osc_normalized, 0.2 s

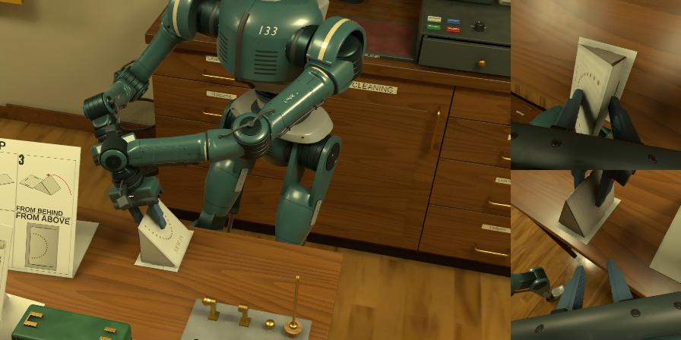R 446 -118 78, 24 63 -73, 94 -35 0, 30. L 514 20 72, -16 31 -94, 37 -86 -35, 38. Base. Camera 1415 916 1202, -66 -44 -61, -58 82 3

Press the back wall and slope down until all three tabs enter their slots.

[0.004, -0.002, -0.001, 0.000, 0.000, 0.000, 0.45, 0.000, 0.000, 0.000, 0.000, 0.000, 0.000, 0.35, 0.000, 0.000, 0.000]
